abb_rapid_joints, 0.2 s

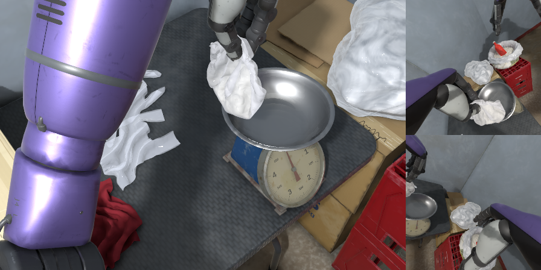R joints 118 9 -87 91 -104 91 -99, 751 76 454, 0 0 -100, 100 0 0, 168, tips 26 -18 216, 37 182 218, 7 183 219, -22 184 213, -49 181 180. L joints 75 45 -29 82 75 -98 -16, 852 494 400, -1 1 -100, -77 64 1, 0, tips 27 -69 216, 38 -93 220, 7 -89 219, -22 -88 213, -48 -91 191. Torso joints 399. Camera 274 475 918, 59 9 -80, 12 -99 -2
T_ROB_R: MoveAbsJ [118.1,9.4,-87.2,91.1,-103.7,90.8,-98.8], vmax, fine, tool0;
T_ROB_R: g_MoveTo 168.0;
T_ROB_R: Set_thumb [26.1,-18.5,216.2];
T_ROB_R: Set_index [36.9,182.3,218.3];
T_ROB_R: Set_middle [6.9,183.1,219.3];
T_ROB_R: Set_ring [-21.9,183.8,212.8];
T_ROB_R: Set_little [-49.1,180.7,180.0];
T_ROB_L: MoveAbsJ [75.5,44.6,-28.6,82.0,75.4,-97.9,-15.5], vmax, fine, tool0;
T_ROB_L: g_MoveTo 0.0;
T_ROB_L: Set_thumb [26.8,-69.3,216.2];
T_ROB_L: Set_index [37.8,-93.2,220.3];
T_ROB_L: Set_middle [7.3,-89.0,219.1];
T_ROB_L: Set_ring [-21.7,-88.3,212.6];
T_ROB_L: Set_little [-47.8,-91.4,191.2];
Set_torso [399.4];

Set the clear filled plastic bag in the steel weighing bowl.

T_ROB_R: MoveAbsJ [118.1,9.5,-87.2,91.1,-103.7,90.7,-98.8], vmax, fine, tool0;
T_ROB_L: MoveAbsJ [75.5,42.0,-29.5,83.3,74.0,-96.9,-12.8], vmax, fine, tool0;
T_ROB_L: Set_thumb [29.0,-89.1,209.2];
T_ROB_L: Set_index [35.8,-77.1,214.2];
T_ROB_L: Set_middle [7.8,-83.4,216.3];
T_ROB_L: Set_ring [-21.7,-88.6,212.6];
T_ROB_L: Set_little [-48.6,-92.2,191.3];
